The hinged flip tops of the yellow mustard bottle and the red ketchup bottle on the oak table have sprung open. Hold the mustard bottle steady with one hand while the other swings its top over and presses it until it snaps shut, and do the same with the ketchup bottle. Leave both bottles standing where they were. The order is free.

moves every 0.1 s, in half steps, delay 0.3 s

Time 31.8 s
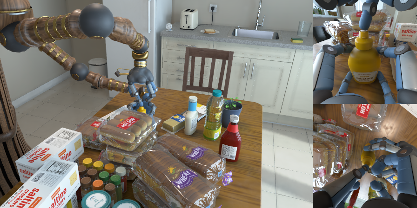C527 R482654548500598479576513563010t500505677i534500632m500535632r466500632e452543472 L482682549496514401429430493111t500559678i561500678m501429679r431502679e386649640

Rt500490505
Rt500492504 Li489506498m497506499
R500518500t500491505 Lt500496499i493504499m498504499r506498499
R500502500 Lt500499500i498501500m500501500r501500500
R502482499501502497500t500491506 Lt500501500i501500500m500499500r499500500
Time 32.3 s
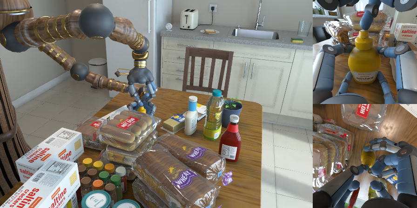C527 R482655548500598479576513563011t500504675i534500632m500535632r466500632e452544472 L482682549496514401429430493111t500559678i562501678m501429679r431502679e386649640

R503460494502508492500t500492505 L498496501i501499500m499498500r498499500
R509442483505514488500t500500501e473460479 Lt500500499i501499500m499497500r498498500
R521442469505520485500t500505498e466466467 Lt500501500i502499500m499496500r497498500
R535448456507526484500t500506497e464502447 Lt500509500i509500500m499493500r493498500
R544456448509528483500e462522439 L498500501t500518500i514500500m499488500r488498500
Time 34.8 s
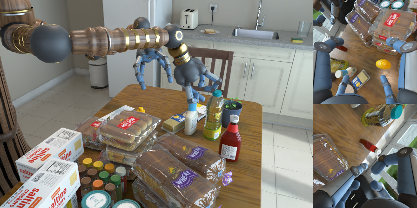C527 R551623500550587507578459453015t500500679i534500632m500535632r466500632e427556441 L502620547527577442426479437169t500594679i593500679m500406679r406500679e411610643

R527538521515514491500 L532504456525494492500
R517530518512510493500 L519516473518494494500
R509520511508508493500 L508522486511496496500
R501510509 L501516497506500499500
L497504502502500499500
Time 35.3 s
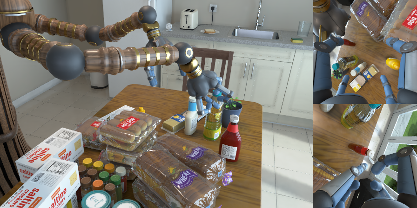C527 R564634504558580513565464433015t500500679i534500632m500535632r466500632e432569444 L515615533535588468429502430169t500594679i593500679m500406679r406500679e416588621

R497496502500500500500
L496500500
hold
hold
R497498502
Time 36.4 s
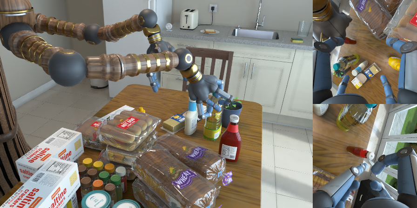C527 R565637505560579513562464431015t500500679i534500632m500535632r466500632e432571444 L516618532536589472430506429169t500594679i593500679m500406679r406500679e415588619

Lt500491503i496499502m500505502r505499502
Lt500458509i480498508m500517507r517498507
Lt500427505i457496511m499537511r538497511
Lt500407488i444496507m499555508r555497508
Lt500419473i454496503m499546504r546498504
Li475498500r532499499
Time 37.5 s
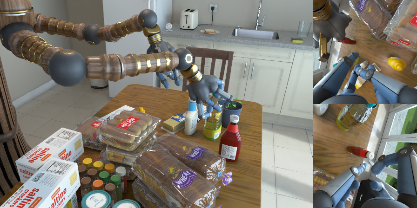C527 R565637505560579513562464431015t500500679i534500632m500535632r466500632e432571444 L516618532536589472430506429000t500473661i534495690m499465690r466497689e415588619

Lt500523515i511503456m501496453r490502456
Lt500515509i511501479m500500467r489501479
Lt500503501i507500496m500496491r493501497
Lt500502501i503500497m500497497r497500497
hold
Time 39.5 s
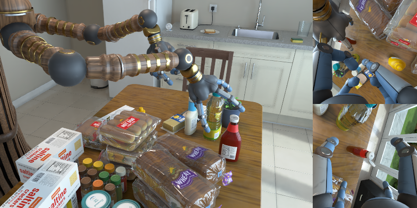C527 R565637505560579513563464431193t500394679i607500679m500607679r393500679e432571444 L516618532536589472430506429016t500500679i535500632m500466632r466500632e415588619

R510560501t500505500i489500500m500489500r511500500 L498506501
R514568504500498500500t500505500i489500500m500489500r511500500e521548524 L498506501498502501500
R517572506498498501500t500506500i489500500m500489500r510500500e528544532 L497506499
R522570506t500507500i489500500m500489500r511500500e528544535 L498506501
R523570507t500508500i489500500m500489500r511500500e530548538 L498506501
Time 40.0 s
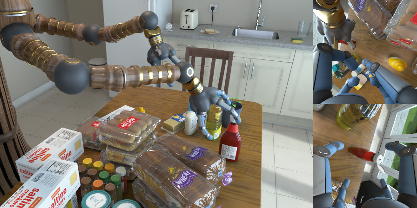C527 R568654506559579514563465431161t500407679i588500679m500588679r411500679e435580447 L516621532535589471428505430016t500500679i535500632m500466632r466500632e415588618

R525568506t500508500i490500500m500490500r511500500e525548539 L498504501
R525566506t500509500i495500500m500496500r504500500e527546542 L497504499
R526562508t500509500i497500500m500497500r504500500e526542545 L496502500
R523554507t500504500m500500499r500500499 L496502500
R519546505t500499499i493500499m500493499r507500499 L497502502
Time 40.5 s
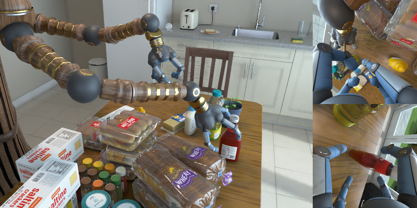C527 R576674507559580514564465432134t500420679i573500679m500574679r426500679e441592456 L517623532534589470428505431016t500500679i535500632m500465632r466500632e415589618

R515532505t500500499i497500500m500497500r503500500 L496502500
R509524504t500504500i496500500m500495500r505500500 L497500499
R504512502t500505500i498500500
Rt500505500
R497496502500500500500t500505500
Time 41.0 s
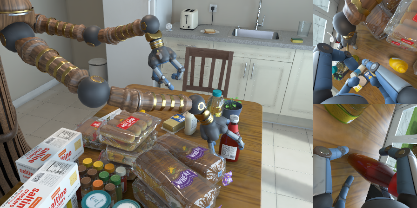C527 R582687509559580514564464432125t500424679i569500679m500569679r430500679e446600464 L517624531535589470428505431016t500500679i535500632m500465632r466500632e415589617

Rt500505500i498500500m500498500r502500500
Rt500505500i495500500m500495500r505500500
Rt500505500
Rt500505500i495500500m500495500r505500500
Rt500505500i495500500m500495500r505500500
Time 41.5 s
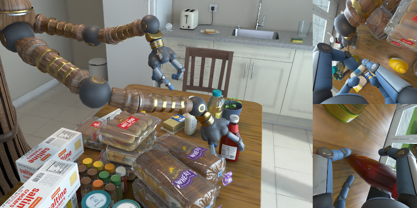C527 R582688509559580514564464432114t500432679i566500679m500566679r434500679e446600465 L517624531535589470428505431016t500500679i535500632m500465632r466500632e415589617

Rt500505500i495500500m500495500r505500500
Rt500505500i495500500m500495500r505500500
Rt500505500i495500500m500495500r505500500
Rt500505500i495500500m500495500r505500500
Rt500505500i495500500m500495500r505500500
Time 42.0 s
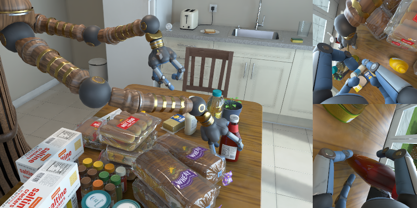C527 R582688509559580514564464432099t500440679i559500679m500559679r441500679e446600465 L517624531535589470428505431016t500500679i535500632m500465632r466500632e415589617

Rt500505500i495500500m500501500r505500500
Rt500505500i495500500r505500500
Rt500505500i495500500r505500500
Rt500505500i495500500r505500500
Rt500501500i495500500r505500500
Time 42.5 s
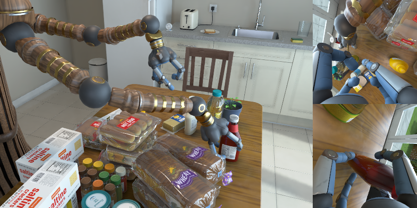C527 R582688509559580514564464432089t500448679i551500679m500557679r448500679e446600465 L517624531535589470428505431016t500500679i535500632m500465632r466500632e415589617

Rt500499500i495500500r505500500
Ri495500500r505500500
R498496501i501500500r505500500
Ri501500500r505500500
Rr505500500
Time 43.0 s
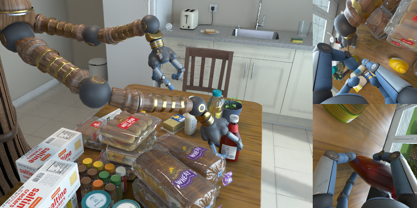C527 R582688509559580514564465432089t500449679i546500679m500558679r455500679e446600465 L517624531535589470428505431016t500500679i535500632m500465632r466500632e415589617

Rr505500500
Rr505500500
Rt500501500i499500500m500499500r501500500
Rt500505499i494500498m500494499r505500498
Rt500507498i491500497m500492498r507500497
Rt500506498
Rt500506498m500494499r507500497
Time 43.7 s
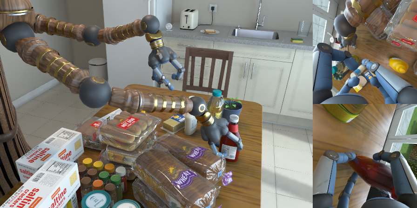C527 R582688509559580514564465432085t500450679i545500678m500555678r462500679e446600465 L517624531535589470428505431016t500500679i535500632m500465632r466500632e415589617

hold
Rt500505499
hold
hold
L495498503
R497494502
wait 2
Re508494509
Re512478509
Re519470512
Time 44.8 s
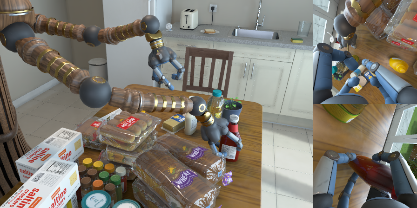C527 R582688509559580513564465432084t500451679i544500678m500554678r463500678e446600465 L517624532535589470428505431016t500500679i535500632m500465632r466500632e415590617

Re520466514
Ri493500499r507498498e518466515
Re516466516
hold
R496494500
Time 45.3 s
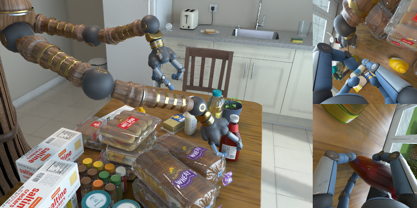C527 R583688509559580513564464432084t500451679i544500678m500554678r463500678e450590466 L517624532535589470428505431016t500500679i535500632m500465632r466500632e415589617

L496496500
hold
hold
hold
Rt500508498i491500497m502492498r510498496
Rt500514495i481500493m502483495r519498492
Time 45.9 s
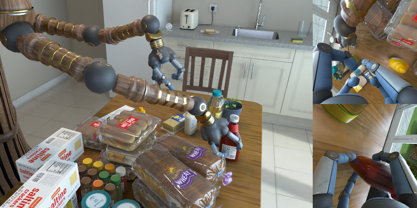C527 R583687509559580514564465432084t500451679i544500679m499554678r463500679e451587467 L517624531535589470428505431016t500500679i535500632m500465632r466500632e415589617

Rt500521492i472500488m502472491r528499486
Rt500521492i472500488r528498486
R496490500r528498486 L497496506
R494484501 L497496511
R495480503r527497486 L498496513
R497478502 L499496514
R497480502i478506491m505479493r527493486 L500496516
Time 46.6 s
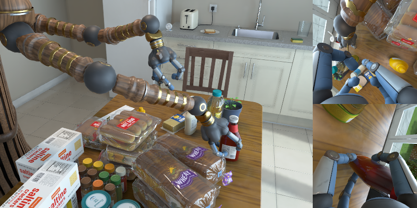C527 R582687509559580513564465432079t500452678i541499677m499551678r464500678e450587466 L517624532535589470428505431016t500500679i535500632m500465632r466500632e415590618

R497482502t500515494i478509490m506481493r527490486 L499496514
Ri477512490m508484494r525488487e505500509 L496496509
Ri476513489m509487495r525486487
hold
Ri476514489m510487495r525484487
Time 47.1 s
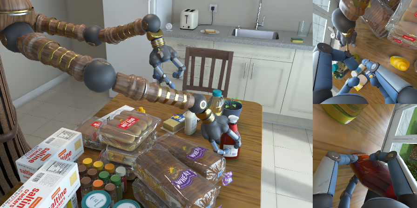C527 R583684509559580514564465432064t500458676i539493677m495542676r468505676e450585466 L518623535535589470428505431016t500500679i535500632m500465632r466500632e415590620

R494492501
R485492506i476516489m512487495r524482487 L497496506
R474490511i476517489r523481487 L498496513
R466490518 L499496514
R458486520i476518488m514487494e492488486 L498496513
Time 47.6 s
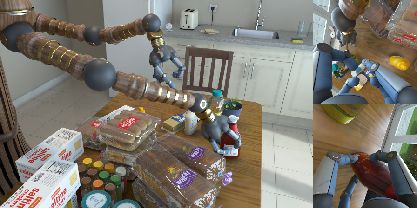C527 R582684509559580514564465432064t500458676i539493677m495542676r468504677e450584466 L518624536535589470428505431016t500500679i535500632m500465632r466500632e415590620

R451486524e491486485 L499496510
R445490528t499513495i476519488m515487494e491496485 L499496510
R436494533e486506480 L499498510
R433492535t499513495i476520488m516487494e482506478 L499500510
R429492537e484508481 L498498508
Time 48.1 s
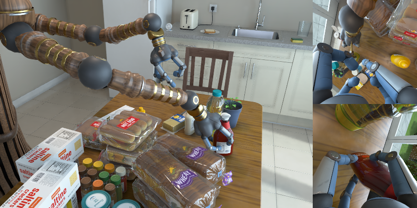C527 R572683514559580513564464432064t500458676i539494677m495542676r468504677e446580460 L519623538535589470428505431016t500500679i535500632m500465632r466500632e416590622

R427492538e482512481 L497498506
R427496538t499513495i476521488m517486494e484518484
R428496540e486520488 L497502502
R427496538t499513495m518486494e486514488 L497502499
R429496537e488518491 L496506498
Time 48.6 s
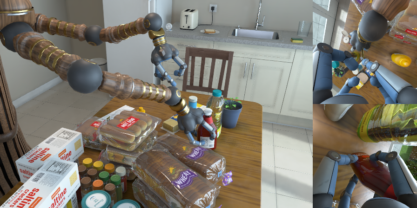C527 R554683524559580513563464432064t500458676i539494677m495543676r468504677e440582452 L520624540534589470428505431016t500500679i535500632m500465632r466500632e416590623

R433498535t499512495m519486494e489520493 L497506495
R437498535e490520494 L496508493
R443500529e491520496 L494510490
R451500524e496516500 L492514486
R459502522e497518502 L493516483
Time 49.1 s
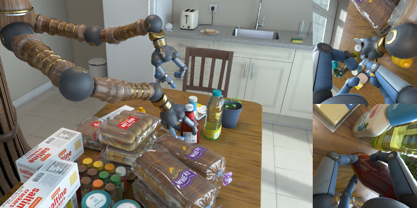C527 R535683534559580513563464431064t500459676i539495677m496543676r468504677e435587448 L521626539534589470428505431016t500500679i535500632m500465632r466500632e415591621

R468506517e498520504 L494518482
R480508509e500516504 L492522479
R489508504e501516506 L491522477
R492508502t499512496m519486494e503508505 L494514485
L495502496
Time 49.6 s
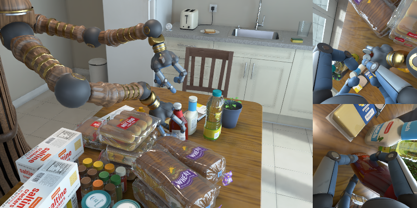C527 R525686540559580513564464432064t500459676i539495677m496543676r468504676e433592447 L520631535534589470428505431016t500500679i535500632m500465632r466500632e414592618

hold
Rt499511496m518485493
R496504500
R496494500 L497492499501504497500
R494484501498500501500 L499488498502508496500
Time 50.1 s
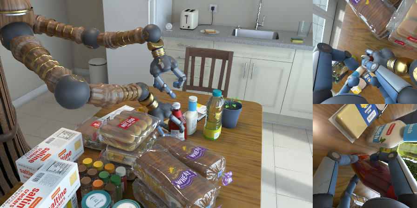C527 R524686540559579514564464432064t500460676i540495677m498544676r469506676e433592447 L519634532535589470428505431016t500500679i535500632m500465632r466500632e414593616

R490480503493498504500 L500486500504512495500
R488482507490494506500t499511496 L500490500506516494500
R486490508488494507500t499511496r522480488 L502498499508520493500
R485498506488494507500t499511496e529474525 L503506498508522490500
R490500506491496505500t499511495i475520487e524478521 L502510496507520491500
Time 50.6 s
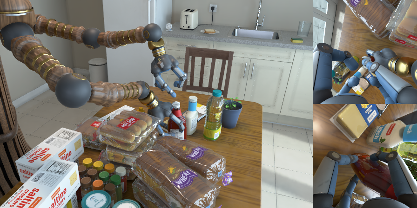C527 R523684541557581511565464434064t500459676i540495677m498544676r469505676e435588449 L520632531535589470423509436016t500500679i535500632m500465632r466500632e414591615

R493500504497498502500t499511495 L501512497506518494500
R494500501t499511495 L499508498504512495500
R496498500500500500500t499511496 L497504499502506496500
Rt499511496
Rt499511496
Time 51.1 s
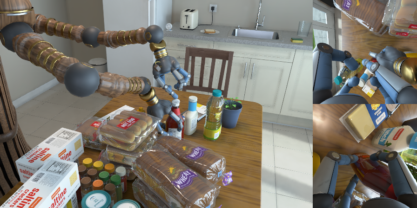C527 R521686542552585507570462439064t500459676i540494677m498544676r469505676e440583452 L522635530535589470414517451016t500500679i535500632m500465632r466500632e414590613

Rt499511496
Rt499511496
Rt499511496 L494500501
Rt499511496 L495508503
Rt499511496 L494518506
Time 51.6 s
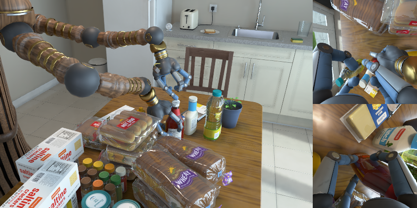C527 R521686542552585507570463439064t500459676i540494677m498544676r469506676e440584452 L522636530535588470413519454016t500500679i535500632m500465632r466500632e414590613

Rt499511495 L494524506
Rt499511495 L494524506
Rt499511496 L495516508
Rt499511496 L495508512498498501500
Rt499511496 L497496518495494503500e501496509
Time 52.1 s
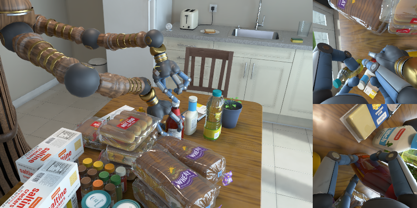C527 R521686542552585507570463439064t500459676i540494677m498544676r469506676e440584452 L522640531535588470413519454016t500500679i535500632m500465632r466500632e413594614

Rt499511496 L498486524493490504500e505492516
Rt499511496 L498486532490486506500
Rt499511496 L497492530488484507500
Rt499511496m517485494 L497498530490484506500
Rt499511496 L496500528490486506500
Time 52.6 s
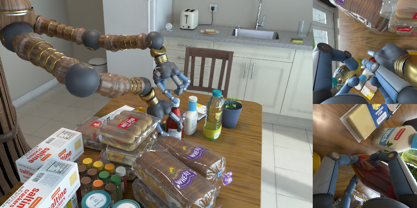C527 R521686542552585507570463439064t500459676i540494677m498544676r469506676e440584452 L523641535535588468416515448016t500500679i535500632m500465632r466500632e414596620

Rt499511496 L494506529492488507500
Rt499511495 L495510526496492505500
Rt499511495 L497512523497496502500
Rt499511495 L497514518
Rt499511496 L494512510
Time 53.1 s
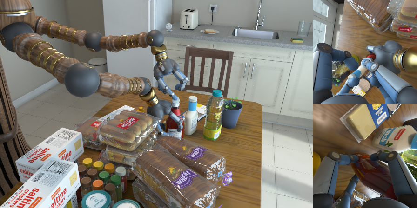C527 R521686542552585507570463439064t500459677i540494677m498544676r469506676e440584452 L522642543534587465423504436016t500500679i535500632m500465632r466500632e414601627

Rt499511496 L496514505
Rt499511496 L498516504
Rt499511496 L498518504
Rt499511496 L498522504t500504502
Rt499511496 L498524504t500506503
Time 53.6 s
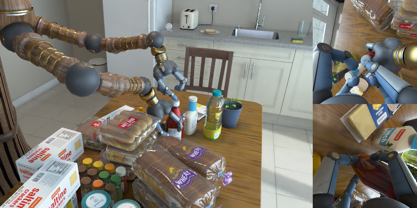C527 R521686542552585507570462439064t500459677i540494678m498544676r469506676e440583453 L522644545534587464424503435013t500497677i535500632m500465632r466500632e413603629

R497496499t499511496i474520486 Lt500508504
Rt499511495 L499522505t500510506
Rt499511495
Rt499511495 Lt500511506
Rt499511496 L499520505t500512506
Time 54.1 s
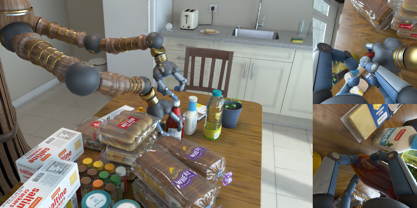C527 R521686542551586506570462440064t500459677i540494678m499544676r469506676e441583453 L522644545535586463424503436009t500494675i535500632m500465632r466500632e413603629

Rt499511496 L498504508t500513506
Rt499510496 L495482512t500513507
Rt499511496 L490458518t500510505
Rt499511496i474520487 L480436526t500502501
R494490501t499510496 L471432538t500494497e505486536
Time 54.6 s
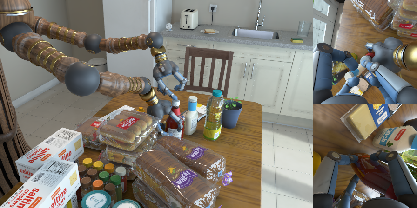C527 R521686542552585506570462439064t500459677i540494677m499543676r469506676e440584453 L522643546534587464424503435017t500501679i535500632m500465632r466500632e413603630

R495484503t499510496 L465440546t500493497e503492545
R497478502t499511496 L461448551t500494497e498500548
R497478502t499511496 L456454552
R497482499t499511496 L453460554
R497488499t499511496 L454470553
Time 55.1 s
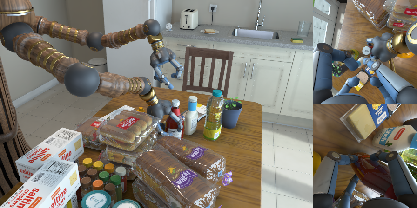C527 R521685542552585507570463439065t500459677i540494677m498544676r469505676e440582452 L516628555535587464424504435017t500502680i535500632m500465632r466500632e413603643

Rt499511496 L471484533
R497492502t499511496
Rt499511496
Rt499511496
Rt499511496 L496496500
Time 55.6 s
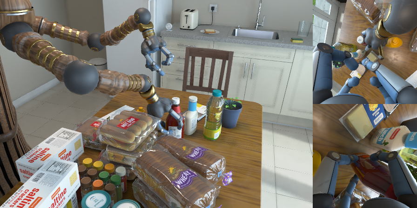C527 R521683542552585507570463439065t500459677i540494677m498544676r469505676e439581452 L507621567535587464424503435015t500500678i535500632m500465632r466500632e411607652

Rt498511496
R495494503t498511496
Rt498511496
R496496500t498511496 L496496500
Rt498511496
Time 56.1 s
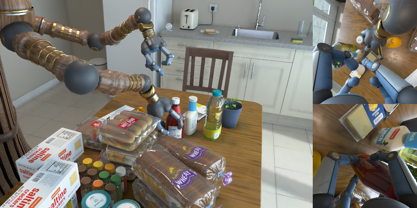C527 R521682542552585507570463439065t500459677i540494677m498544676r469505676e439581452 L507621567534587464424503435015t500500678i535500632m500465632r466500632e411606652

Rt498511496
Rt498511496 L497498502
R501492497t498511496m517485493
R511492491t498511496
R520492483t498511496
R527492479t498511496r522480487e504490502
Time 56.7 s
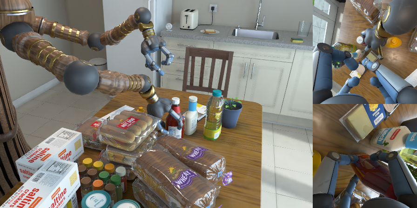C527 R521683542552585507570463439065t500459677i540494677m498544676r469505676e439581452 L507621567534587464424503435015t500500678i535500632m500465632r466500632e411606652

R534490475t498511496e510486508
R542490473499502498500t498511496e511490510
R550490466t498511496e507496508
R557490464502502499500t498511496e513494513
R563492461502504499500t498511496e514498515
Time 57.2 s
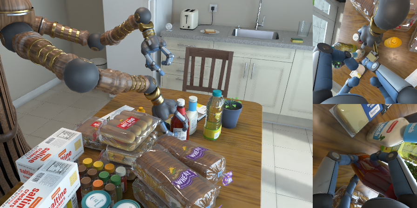C527 R529683536552585507570463439064t500459677i540494677m498543676r469505676e440579452 L507621567534587464424503435015t500500678i535500632m500465632r466500632e411606652

R566492459t498511496e519502521
R567492460501504497500t498511496e520502523
R568494462502504499500t498511496e522506526
R570492461500504500500t498511496e526506531
R568494462499504498500t498511496e528514535
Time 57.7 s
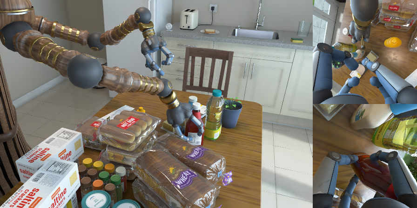C527 R548682525552585506568463437064t500459677i540494677m498543676r469505676e443577456 L507621567534587464424503435015t500500678i535500632m500465632r466500632e411606652

R566494466501504497500t498511496e525516534
R560496467t498511496
R553496471501502497500t498511496
R547496477499504498500t498511496
R540498481t498511496
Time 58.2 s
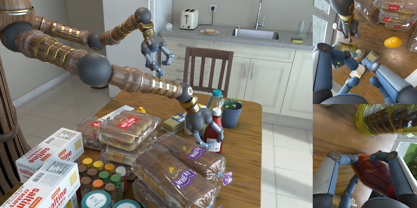C527 R566683516551586505566464434064t500459677i540494677m498543676r469505676e448578462 L507621567534587464424503435015t500500678i535500632m500465632r466500632e411606652

R530500487t498511496
R519502489t498511496
R510506494t498511496
R503504498t498511496
Rt498510496r522480488
